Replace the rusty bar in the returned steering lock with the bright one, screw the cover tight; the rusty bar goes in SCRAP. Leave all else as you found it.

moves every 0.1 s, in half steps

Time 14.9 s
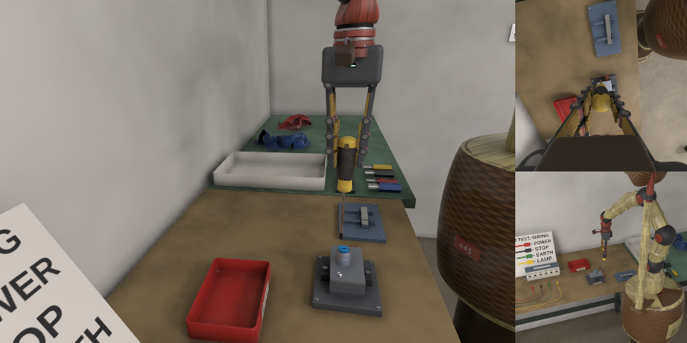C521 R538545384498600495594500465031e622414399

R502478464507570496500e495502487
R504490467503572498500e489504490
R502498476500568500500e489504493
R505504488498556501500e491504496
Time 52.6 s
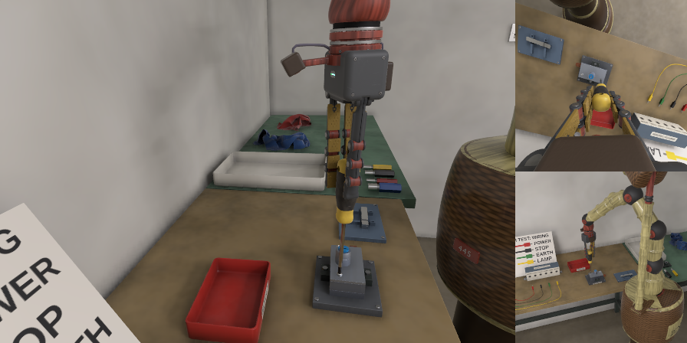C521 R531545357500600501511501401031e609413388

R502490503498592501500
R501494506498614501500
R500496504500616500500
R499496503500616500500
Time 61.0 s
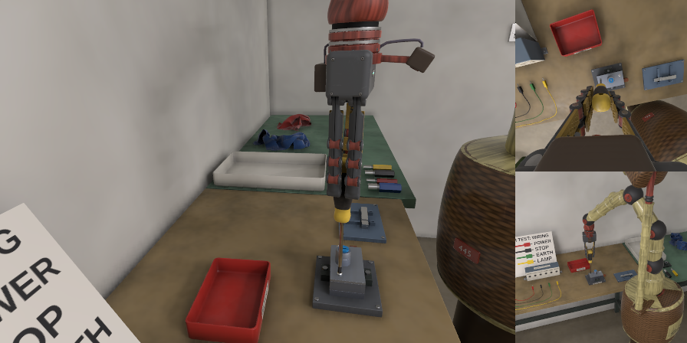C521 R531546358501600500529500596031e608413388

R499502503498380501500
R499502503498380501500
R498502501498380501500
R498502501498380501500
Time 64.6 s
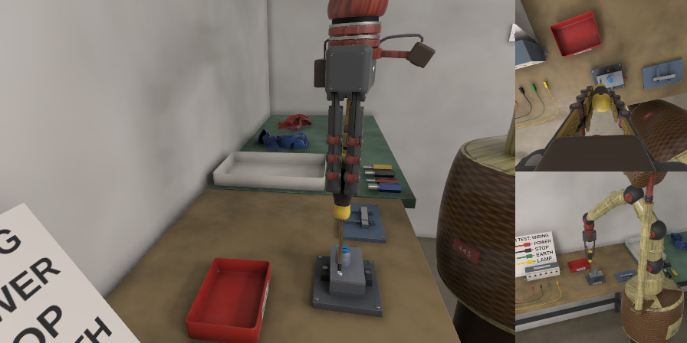C521 R531544358500600500550500587031e610413389

R504496500500618500500
R503496501501618502500
R503498501499610503500
R503504501498570501500
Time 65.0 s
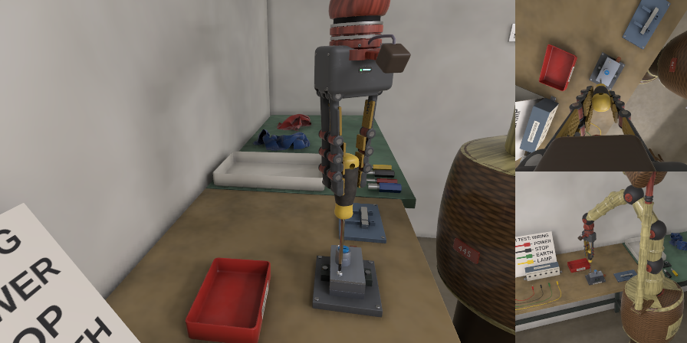C521 R531544358500600500598500520031e610413389

R504510502
R502508503500504500500
hold
hold
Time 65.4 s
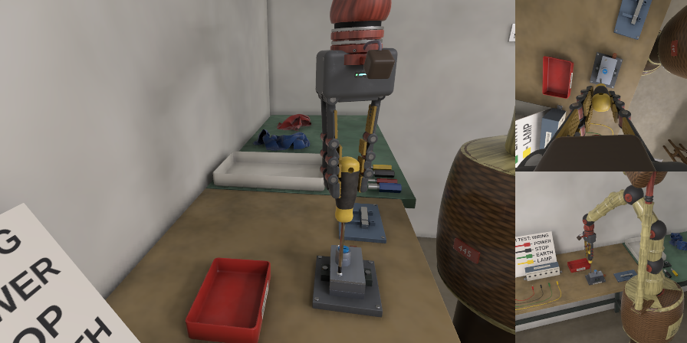C521 R532545358500600500600500508031e609413388

R502502503500452500500
R500502504499402498500
R500502504499382498500
R500502504500380500500
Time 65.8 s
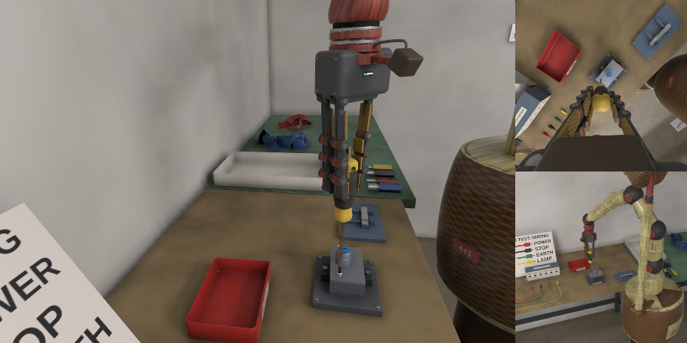C521 R531545358500600500581500559031e609413388

R500502504500380500500
R500502504498380501500
R498502504498380501500
R498502504498380501500
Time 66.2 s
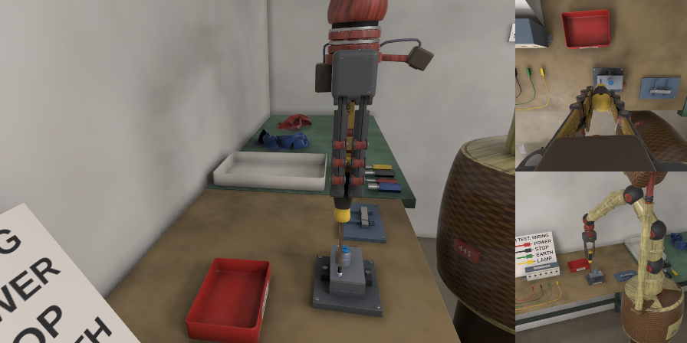C521 R531545359500600500507500600031e609413388

R498502501500380500500
R498502501498380501500
R500502500498380501500
R500502500498380501500
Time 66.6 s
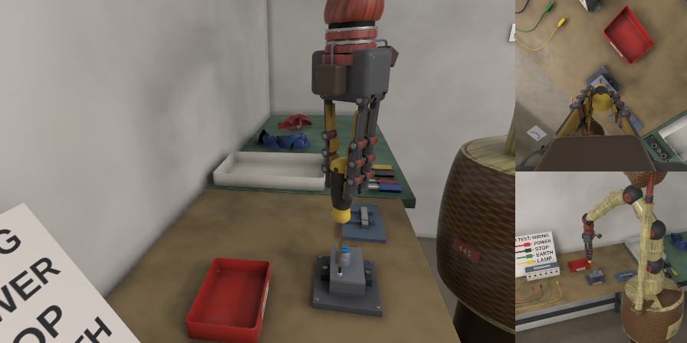C521 R530545358501600501429500570031e608413388

R500502500498380501500
R500502500498380501500
R500502500497380502500
R502502499497380502500
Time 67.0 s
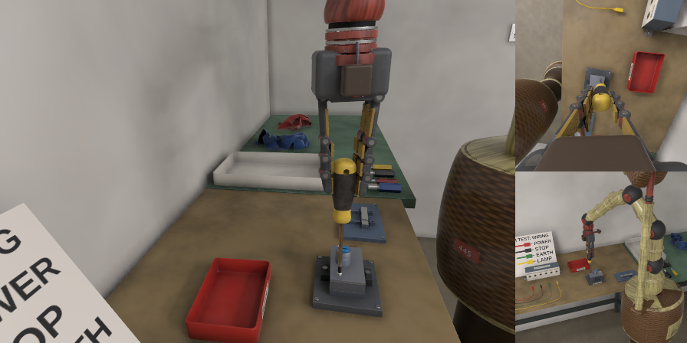C521 R530545358501600501400501491031e608413388

R502502499497380502500
R503502498498380501500
R504502500498380501500
R504502500497380499500
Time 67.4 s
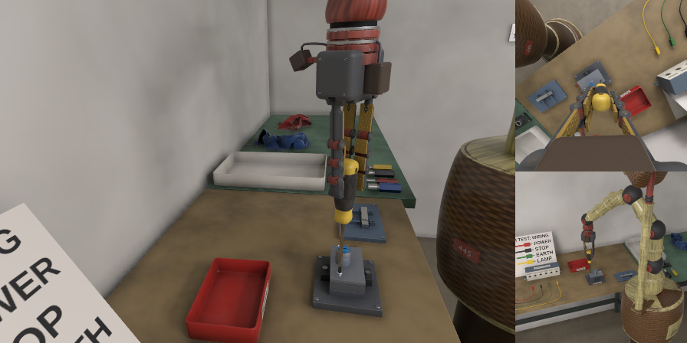C521 R530545357500600501442501419031e608413388

R504502502496380500500
R505500501497388499500
R505494501498428501500
R503486501498480501500
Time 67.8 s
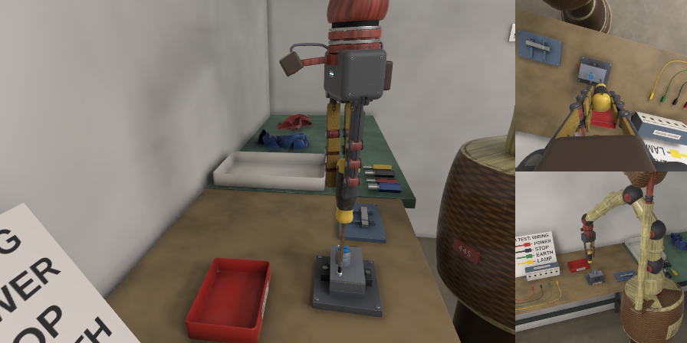C521 R531545357500600501510501401031e609413388

R501486502498542501500
R499490503498590501500
R500496504498612501500
R499496505498616501500
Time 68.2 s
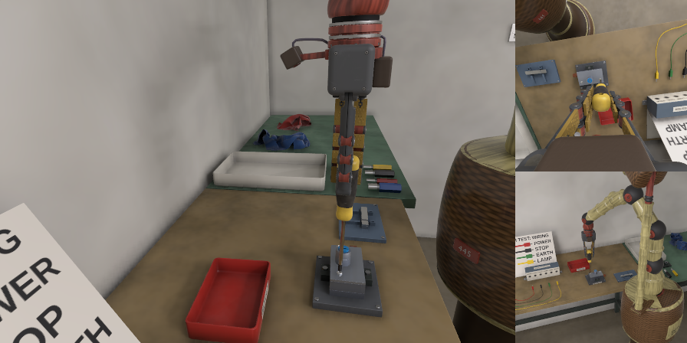C521 R531544357500600500469500405031e609413388

R500496504500618500500
R500496504500618500500
R500496504500618500500
R501496506500618500500
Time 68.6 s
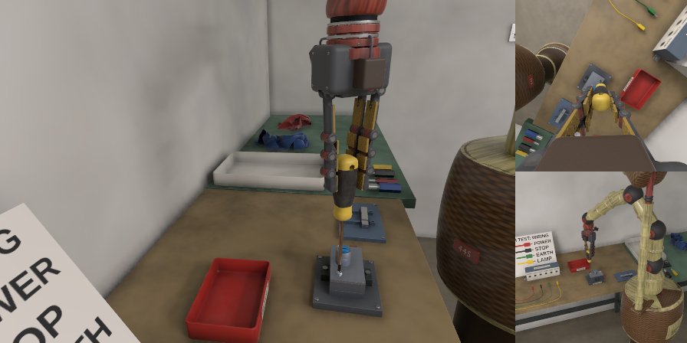C521 R530544358500600500408500462031e609413389

R501496506500618500500
R503498505500618500500
R503498505500618500500
R503496505500618500500
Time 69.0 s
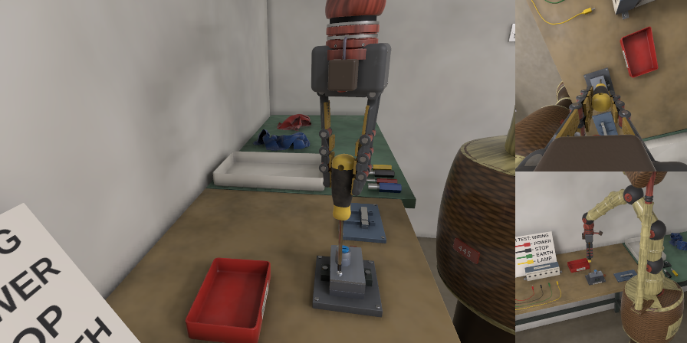C521 R530544358500600500416500555031e609413389

R505496504500618500500
R505496504500618500500
R504496502501618502500
R504496502501618502500
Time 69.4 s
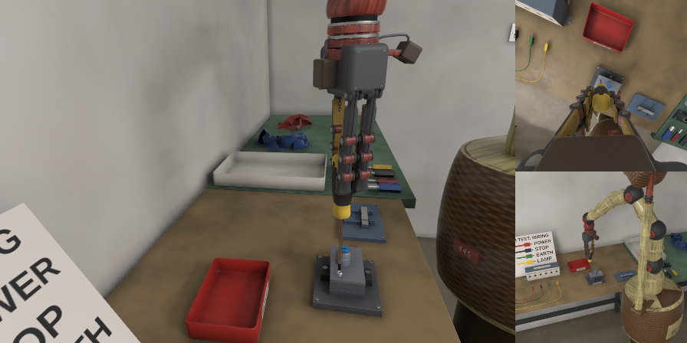C521 R531544359500600500488500599031e609413389

R504496502498616501500
R504496502498616501500
R503496501500618500500
R504498500500618500500
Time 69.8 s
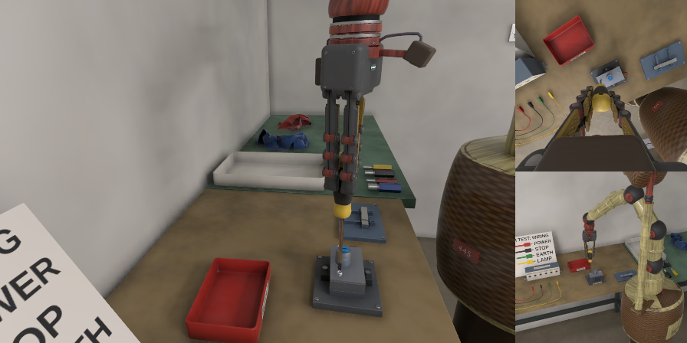C521 R531544358500600500567500574031e610412389

R502498499500618500500
R503498501498610501500
R503504501498570501500
R504510502500526500500
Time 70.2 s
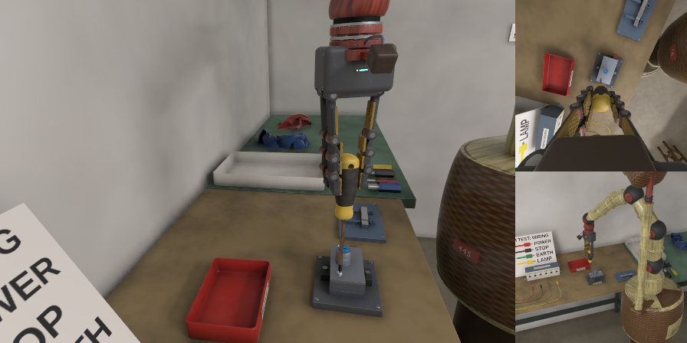C521 R531544358500600500599500514031e610413389

R501508502
R501502502500500500500
hold
hold
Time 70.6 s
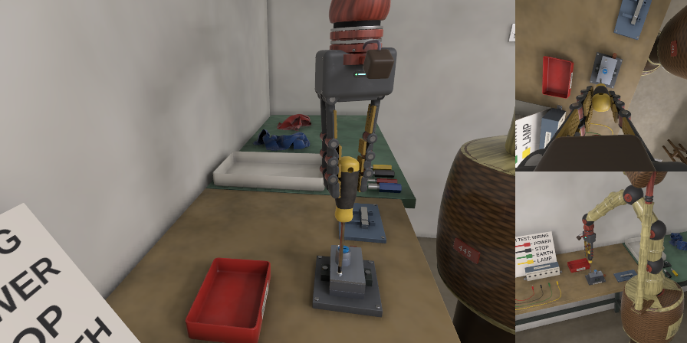C521 R531545358500600500600500509031e609413388

R502502503498456501500
R502502503500412500500
R500502504500392500500
R500502504500390500500
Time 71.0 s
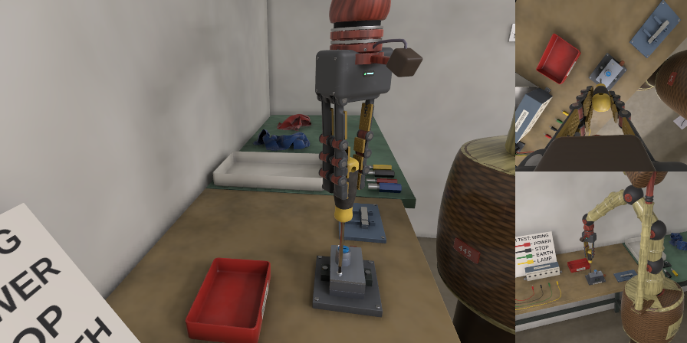C521 R531545358500600501583500555031e609413388

R500502504498388501500
R500502504498388501500
R499502503498390501500
R499502503500390500500
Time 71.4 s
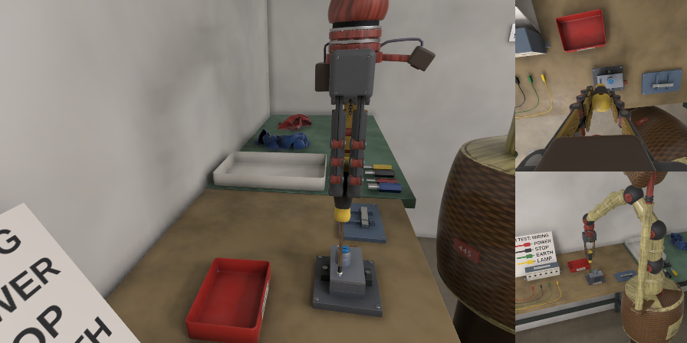C521 R531545358500600500519500598031e609413388

R498502501498390501500
R499502503498390501500
R499502503498390501500
R501502502498388501500
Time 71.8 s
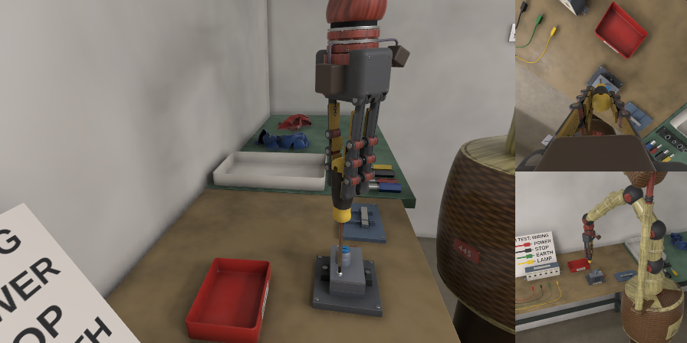C521 R531545358500600501443500582031e608413388

R500502500498388501500
R500502500498390501500
R500502500497390499500
R500500500497396499500
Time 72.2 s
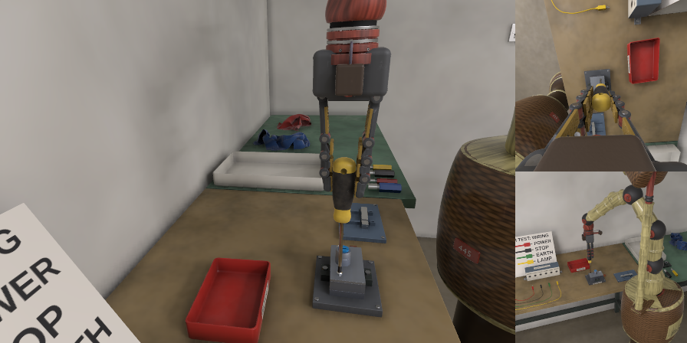C521 R530545358501600501401500517031e608413388

R503494501498434501500
R504486502498480501500
R504486502497538502500
R502490503498584501500
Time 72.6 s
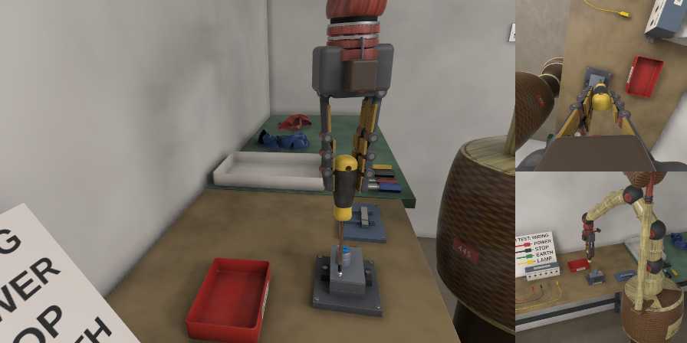C521 R530544358500600500400500493031e609413389

R503496505500604500500
R500496504500606500500
R502496503500608500500
R503496505500608500500
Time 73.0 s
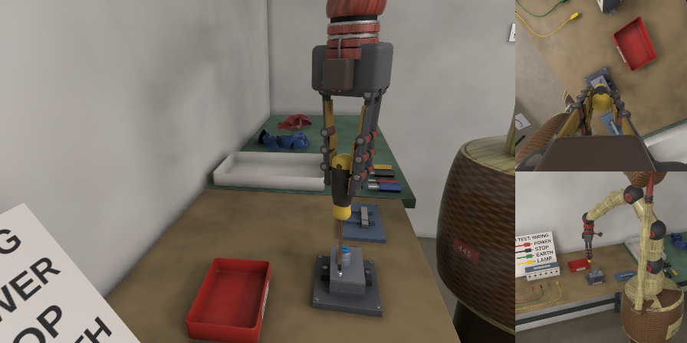C521 R531544358500600500429500570031e609413389

R505496504500608500500
R504496502500608500500
R504496502500608500500
R504496502500608500500
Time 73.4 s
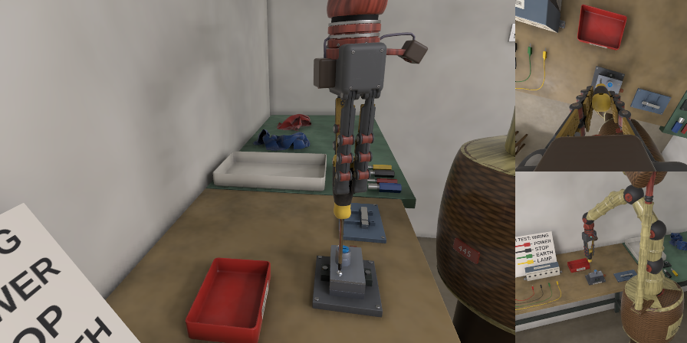C521 R531544358500600500500500600031e609412389

R504498502499608503500
R503496501501610502500
R503496501500610500500
R503496501498608501500
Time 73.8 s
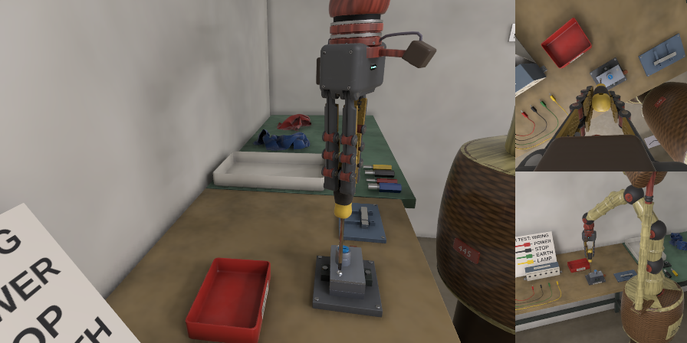C521 R531544358500600500572500570031e610412389

R503498501498608501500
R503498501500600500500
R501504502500564500500
R501512502
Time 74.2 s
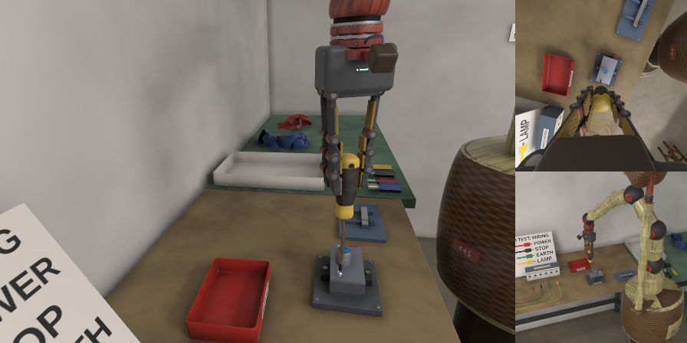C521 R532544358500600500599500513031e609413389

R502508503500504500500
hold
hold
R502502503500452500500
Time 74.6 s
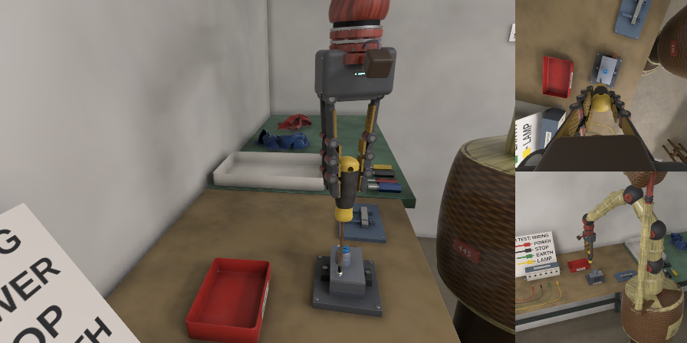C521 R531545358500600500600500509031e609413388

R502502503500404500500
R502502503500384500500
R500502504498382501500
R500502504498380501500
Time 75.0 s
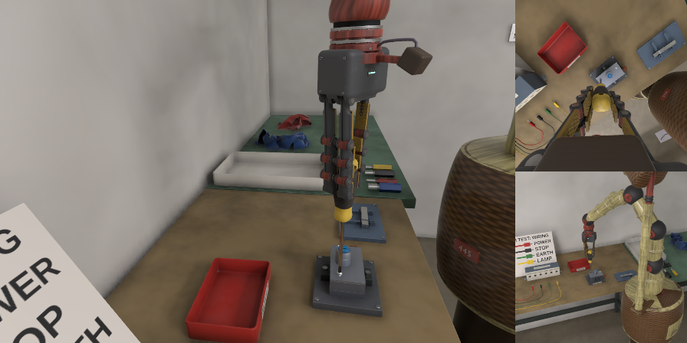C521 R531545358500600501567499574031e609413388

R500502504498380501500
R499502503498382501500
R498502501498382501500
R498502501498380501500
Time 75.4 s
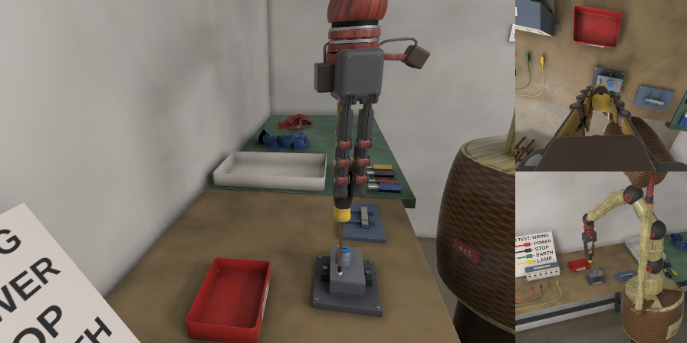C521 R531545358500600500499500600031e608413388

R498502501498380501500
R500502500498382501500
R500502500498382501500
R501502502498380501500
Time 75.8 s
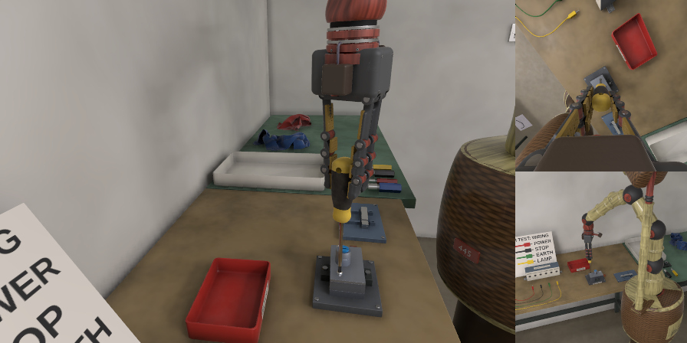C521 R531545358501600501417500556031e608413388

R501502502496380500500
R503502501497382499500
R502502499498382501500
R504502500498382501500e497508499
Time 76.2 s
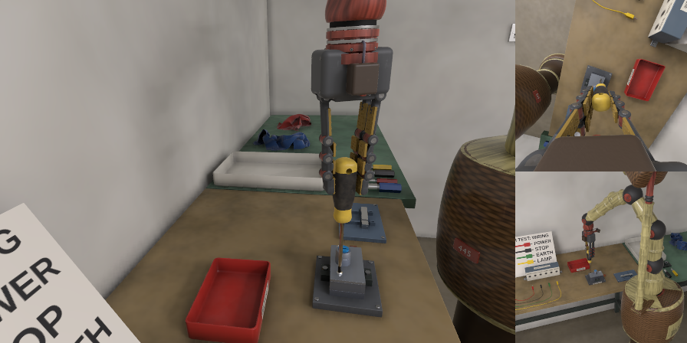C521 R530545358500600501403501474031e608413388

R503502501497388499500
R503502501497428499500
R504502502498472501500
R504502502
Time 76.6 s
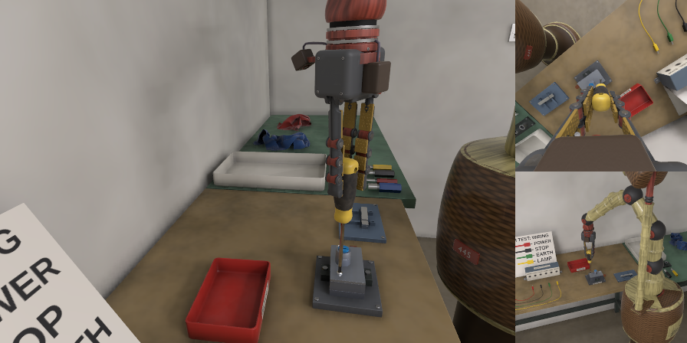C521 R530545358500600501429501429031e608414388

hold
hold
R501500502
R501494502
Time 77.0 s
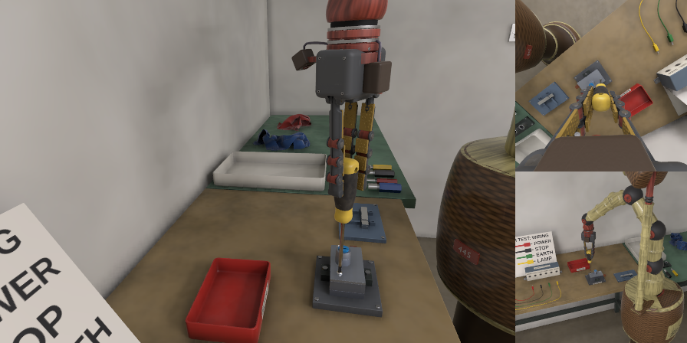C521 R530545358500600501429501429031e608414388

R504482502498506501500
R504464502498516501500
R502446503498530501500
R501438509500544500500
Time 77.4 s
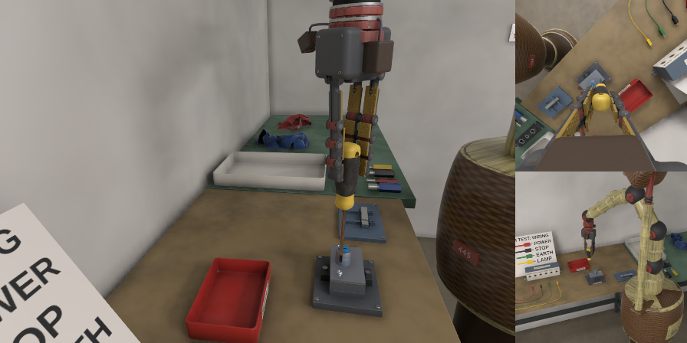C521 R531538358500600500419500441031e612412390

R494444522503554501500
R488458542504560500500
R480480568504566500500
R473496588506568499500
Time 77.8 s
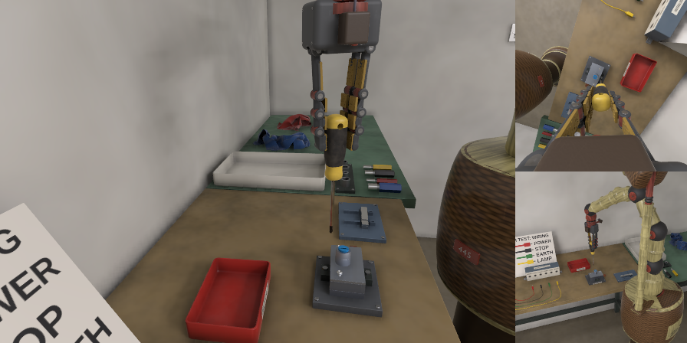C521 R527531368501600503401501483031e614410393

R470506602506568499500
R469506604509570499500
R472508605509570499500
R471508603509570499500
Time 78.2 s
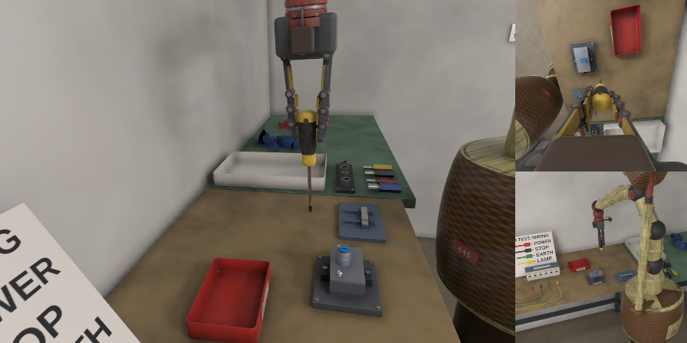C521 R520533389504600506406502534031e608412397

R469508604509568499500
R470510606510568497500
R470510606509566495500
R469508604508564493500
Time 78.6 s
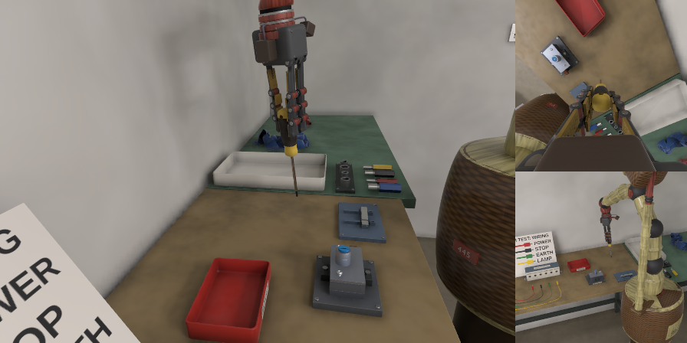C521 R513535411512599507434502575031e598415403

R471508603507562491500
R471508603507562489500
R472510602506562487500
R470508602505562488500
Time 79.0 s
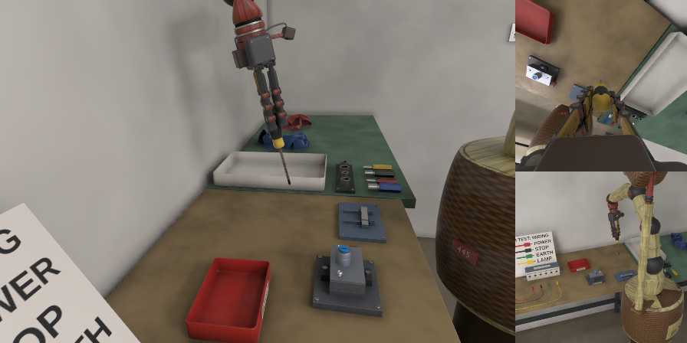C521 R506538433523597503475504597031e585423413

R471510601505560488500
R473512595506558490500
R477522579507550491500
R484534559505538492500
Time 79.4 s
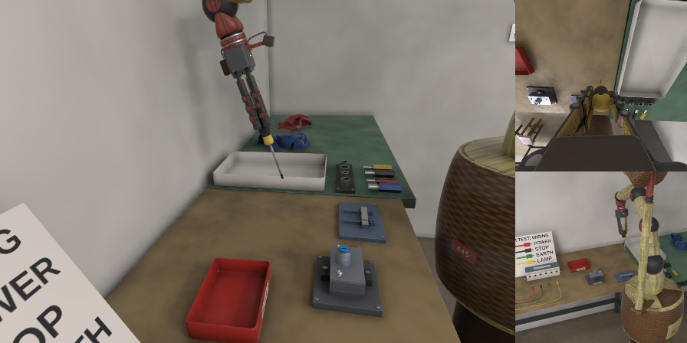C521 R500541451530595495511502599031e573434426

R493552532502522496500
R498564513502508499500
R501564502
R499556498501500502500
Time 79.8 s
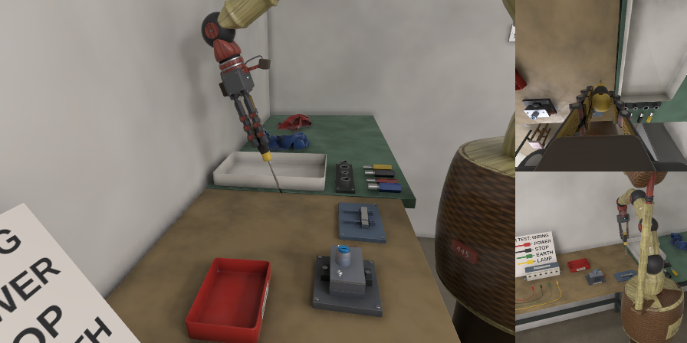C521 R499555455532594493521500598031e567443430

R491544501500500504500
R477532504502500508500
R463528508503500510500
R451536511504500514500
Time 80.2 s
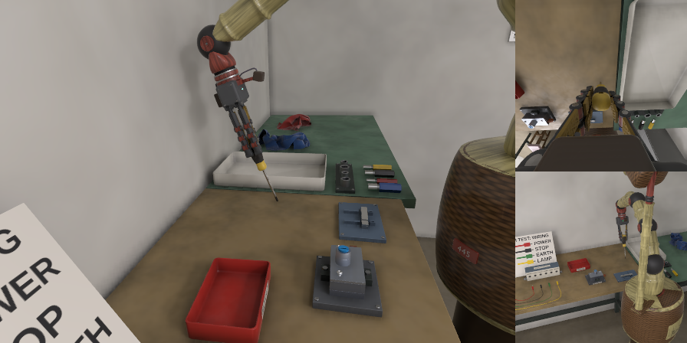C521 R493561457531595493522500598031e562449432

R444550512503500521500
R451552511504500523500
R457542509504498519500
R462544506506498518500
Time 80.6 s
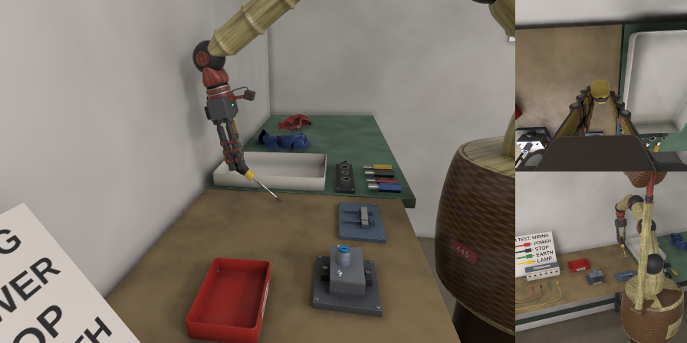C521 R482573459519598496521500598031e558455433

R464552505506500518500
R468556505503500517500
R475556505502500515500
R481554504502500515500
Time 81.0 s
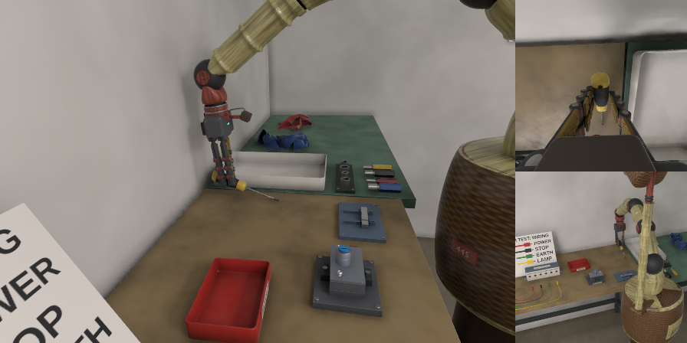C521 R475585461509600498521500598031e555462434

R488546503504500514500
R493536500503500512500
R497528499503500510500
R499522498502500508500
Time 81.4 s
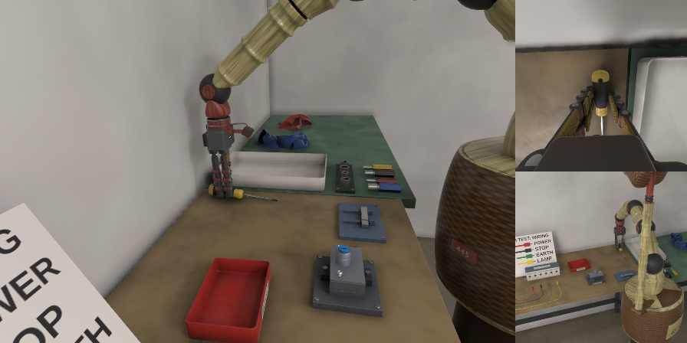C521 R473593461502600500521500598031e555465434

R499516498
R500508500500500504500
hold
hold
